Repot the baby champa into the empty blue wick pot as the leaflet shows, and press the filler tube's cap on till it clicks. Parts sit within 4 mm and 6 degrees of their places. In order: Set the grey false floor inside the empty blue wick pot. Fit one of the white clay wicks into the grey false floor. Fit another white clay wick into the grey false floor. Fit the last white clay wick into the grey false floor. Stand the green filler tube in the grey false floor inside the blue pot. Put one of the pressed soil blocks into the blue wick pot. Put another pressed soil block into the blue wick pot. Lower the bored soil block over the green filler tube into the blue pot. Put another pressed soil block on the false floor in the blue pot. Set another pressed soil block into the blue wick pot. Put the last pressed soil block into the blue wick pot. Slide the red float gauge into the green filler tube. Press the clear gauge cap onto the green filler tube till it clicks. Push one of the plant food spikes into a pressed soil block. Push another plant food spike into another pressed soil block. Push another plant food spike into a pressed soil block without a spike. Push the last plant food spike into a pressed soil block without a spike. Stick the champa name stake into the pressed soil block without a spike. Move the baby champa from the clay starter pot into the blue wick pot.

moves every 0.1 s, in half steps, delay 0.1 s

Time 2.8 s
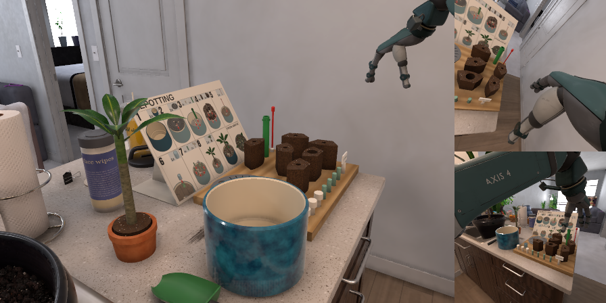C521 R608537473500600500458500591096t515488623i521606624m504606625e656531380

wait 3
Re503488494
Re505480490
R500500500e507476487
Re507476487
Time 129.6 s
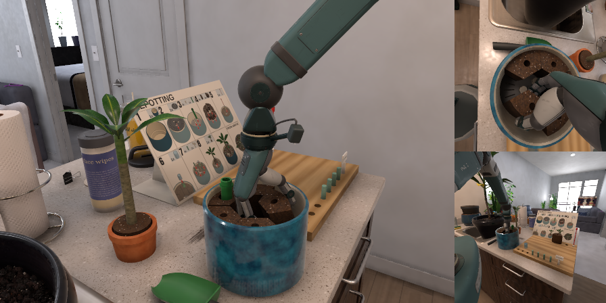C521 R522583386557581513421558483055t515512624i524581626m507581625e582467381

R500498500
R500488500
R500476500
R500468500
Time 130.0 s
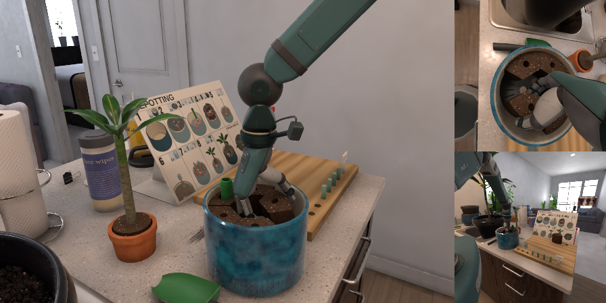C521 R522581386557581513420558483055t515511625i524581626m507581625e583466381

R498466500
R498456500
R502448500t500501500
R502450500m500501500
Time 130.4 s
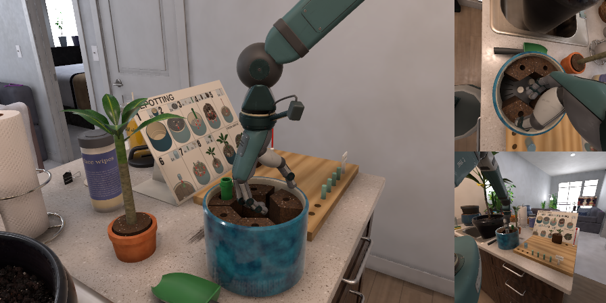C521 R521572386557581513420558483055t515511625i524581626m507581625e586463380

R502460500m499501500
R502476500
hold
hold
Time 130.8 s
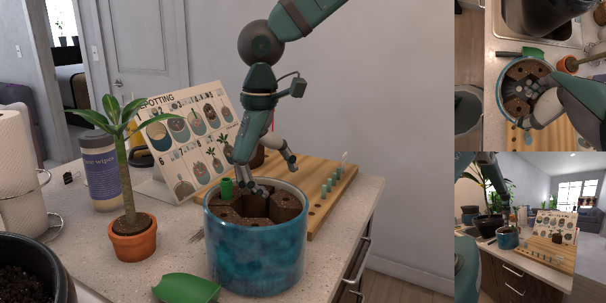C521 R522565386557581513420558483055t515512625i524581626m506582625e590459380

hold
R500496498500508498500t500512500i500488500m500488500
R499494494500518498500
R499502488500532500500t500511500i500489500m500489500
R501514484500546498500t501503499i500498499m500498499
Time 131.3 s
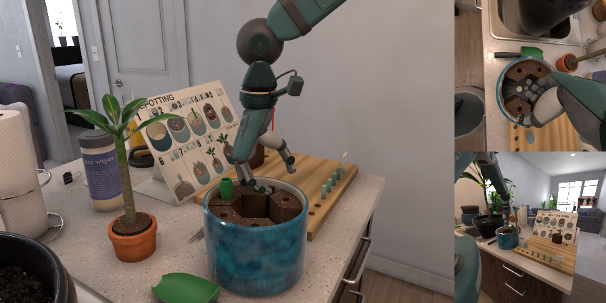C521 R522564385558581509420559488037t515521625i524572626m506573625e590459380

R500524482500552498500t500502500i500498500m500497500
R501528484500550498500t500503499i500497499
R503528488500538498500t501509498i500494499m500495499
R501524492500524500500t500502500i500499500m500499500
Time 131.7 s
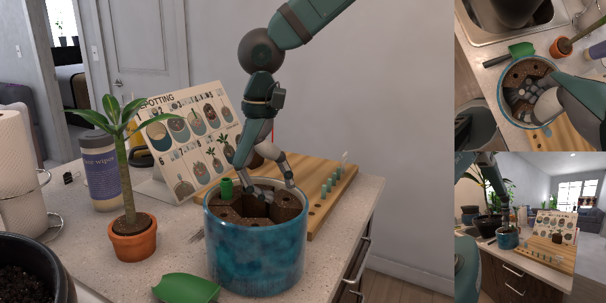C521 R522569381559580487422560517028t515525624i524568625m506568625e588460379

R499512494500512500500t500505499i500498500m500498499
R502504498500504500500t499496501i500502501m500502501
hold
hold
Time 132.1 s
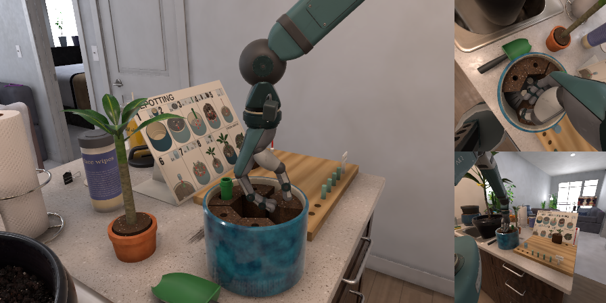C521 R522572379557580480425560526021t515530623i524565625m506566625e587461379

R500512500
R500526500
R500538500
R500544500
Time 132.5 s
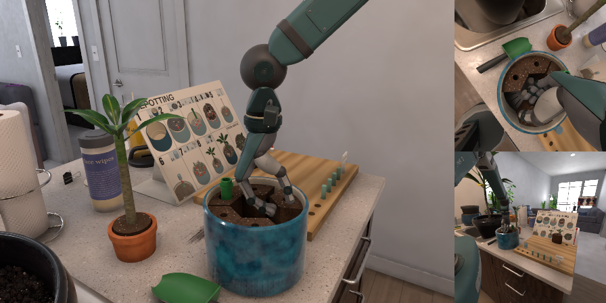C521 R522575379557580480425560526026t515526624i524567626m506567625e586462379

R500540500
R500530500
R502516502500494500500
R502506504500488500500
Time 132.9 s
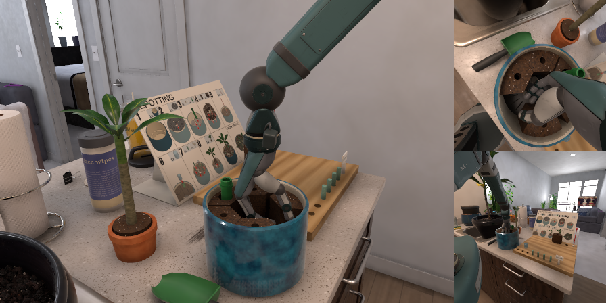C521 R522583379557580480425560526026t515526624i524567626m506567625e582467380

R503500506500484502500
R503500506500484502500
R502498504500484500500
R502498504500486500500
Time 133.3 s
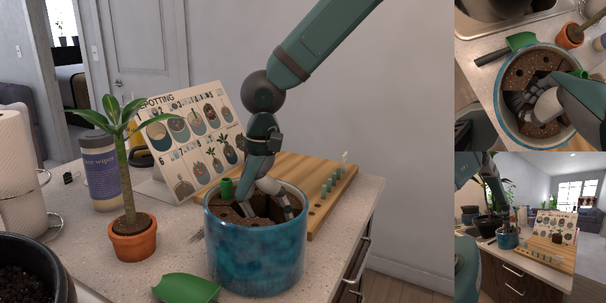C521 R522584380558580487422560518026t515526624i524567626m506567625e582467380

R500500504500486500500
R501500506500486500500
R502500504500486500500
R502500504500488500500
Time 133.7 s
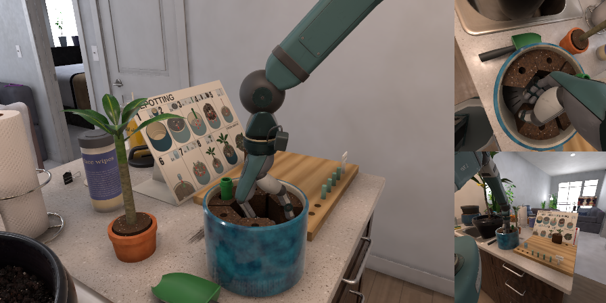C521 R523584381559580492421560510026t515526624i524567626m506567625e582467380

hold
hold
hold
R496492498500508500500t500488500i500512500m500512500
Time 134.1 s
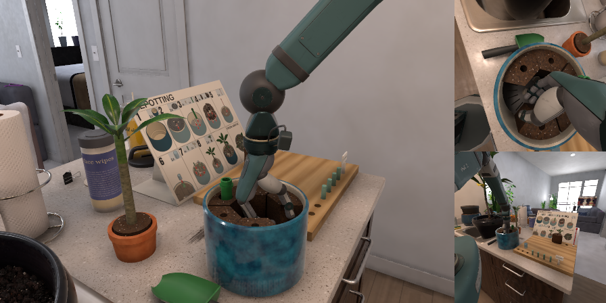C521 R523584382560580496420560505026t515526624i524567626m506567625e582467380

R492480497500514500500t500478500i500523500m500522500
R494450497500510500500
R496420502
R494408519500502504500
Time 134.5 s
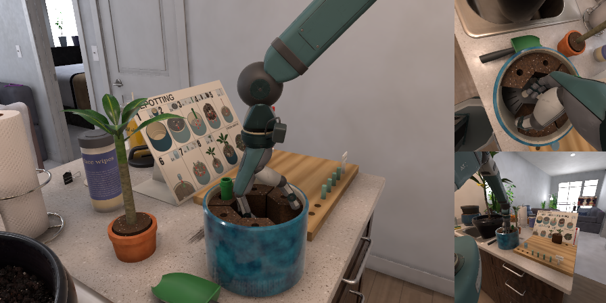C521 R522579381559580492421560510064t515508624i524587626m506586626e584465380

R485416539501506508500
R474454569501510512500t500499500m500501500
R468492591503512516500
R469510601504512518500
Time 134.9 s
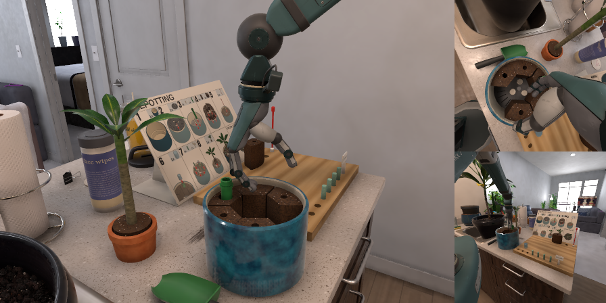C521 R518562390554584491418555514071t515504624i524590626m506589625e590459383

R473514605506512518500
R479516604506512518500
R483516606508512517500
R488514608508512517500
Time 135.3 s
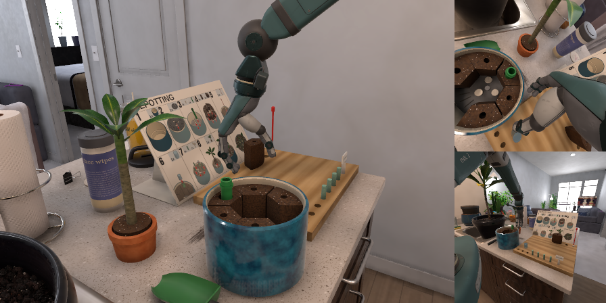C521 R512565412542590489413543524072t515504624i524590626m506590625e589461392

R492514607508512517500
R498514609510512517500
R502514608510512517500
R506512608509512515500
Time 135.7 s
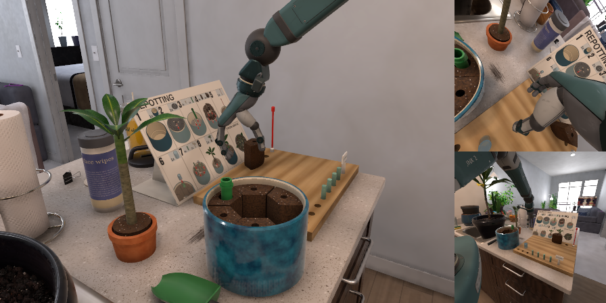C521 R509569436529595491411531535072t515504624i524590626m506590625e590465401

R510514608511512513500
R516514607511512513500
R520512607511512513500
R523514604513512513500
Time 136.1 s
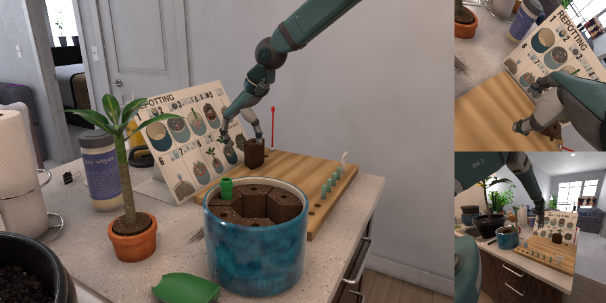C521 R511572459519598496413518545072t515504624i524590626m506590625e591469411

R525514604513512513500
R529514602513510511500
R531514594513510509500
R527518572509508507500
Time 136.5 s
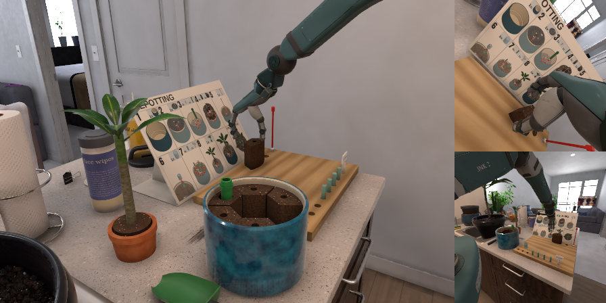C521 R516575482510599504416506554072t515504624i524590626m506590625e594473420

R518518549507506505500
R510512525
hold
hold
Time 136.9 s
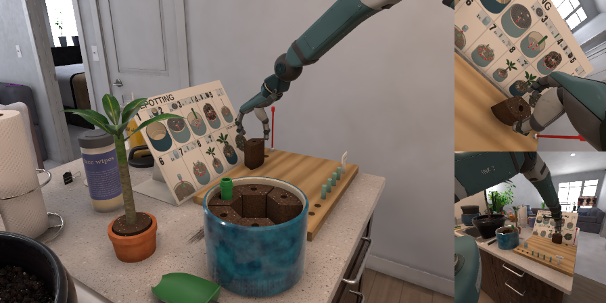C521 R520578493507599509418500558072t515504624i524590626m506590625e595477424

hold
R502512500t500506500i500496500m500495500
R502524500
R500530500t500506500i500496500m500495500
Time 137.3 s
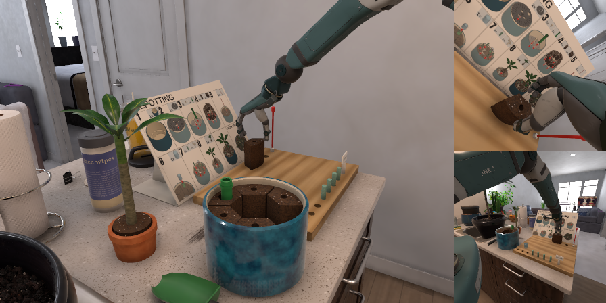C521 R520580493507599509418500558066t515506624i524587626m506587625e595477425

R500526500t500505500i500496500m500495500
R500516500t500505500i500496500m500495500
Rt500504500i500495500m500495500
R500500500t500504500i500495500m500495500
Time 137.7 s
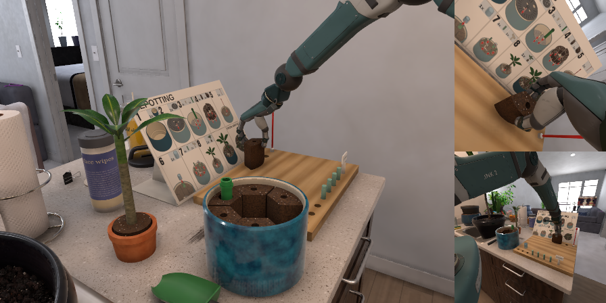C521 R520585493507599509418500558054t515513624i524582626m506581625e594480426

Rt500504500i500495500m500495500
Rt500504500i500495500m500495500
Rt500499500i500495500m500495500
Ri500495500m500500499
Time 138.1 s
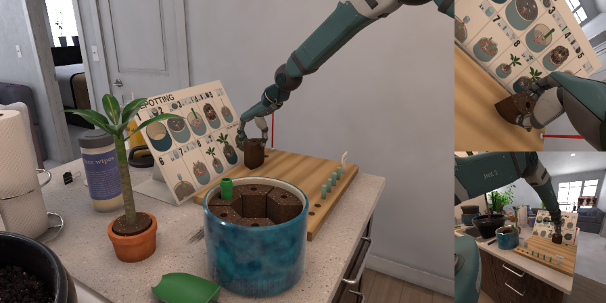C521 R520585493507599509418500558046t515516624i524576626m506576626e594480426

Rt500503500i500499500m500499500
R502500500498504502500t500508499m500498499
R502500504487524511500
R505500506476544522500i500498499m500496499
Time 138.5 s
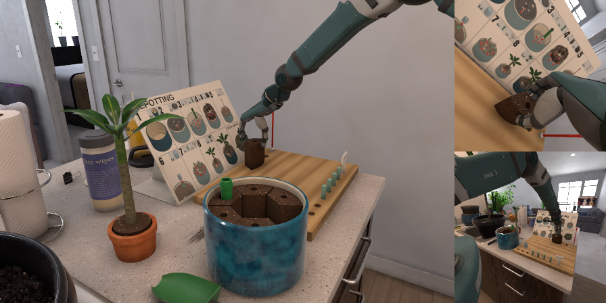C521 R520585493506599508419500559045t515515624i524575626m506575625e594480426

R507500505474552528500i500497499
R506500503475552530500t501505500
R506500501479550532500
R508502501481548534500
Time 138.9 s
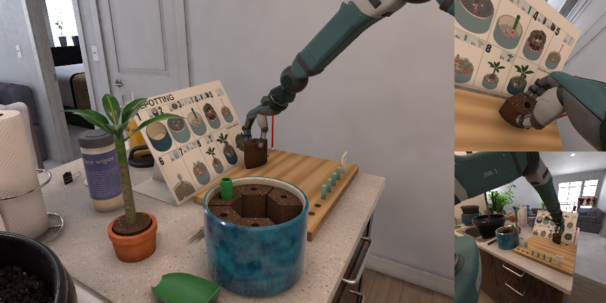C521 R520585494483598490450500586045t515516624i524575625m506575625e596479427

R510502501485544535500
R508502499489536533500
R504502500
R500502500500498498500
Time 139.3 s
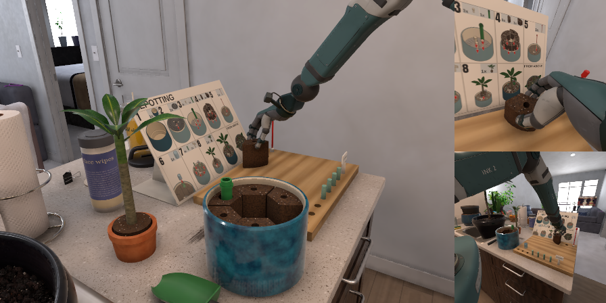C521 R521585494456589490477500597045t515516624i524575625m506575625e597477427

hold
hold
R500500500500498498500
hold
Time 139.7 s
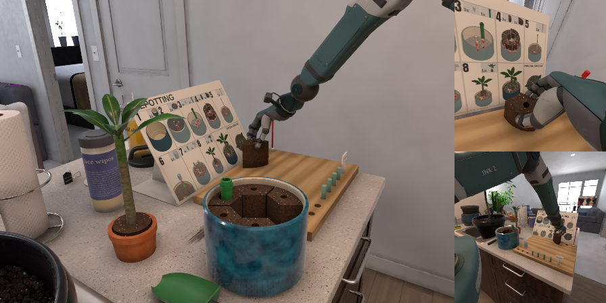C521 R521585494459590489475500597045t516516624i524575625m506575625e597477427

R500500500500500500500
Rt500508499
Rt500513498i499495500m500494499
R500498500t500515498i499494500m500493499
R500480500i499494499
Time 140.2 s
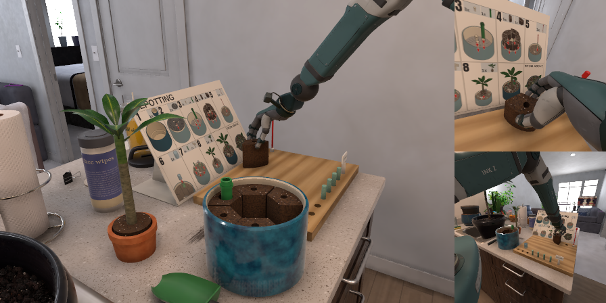C521 R521585494459591489474500597044t516516624i524575625m506575625e597477427

R498458496m500492498
R494432482500498500500
R489414465500494500500t501514498
R481418443500490500500
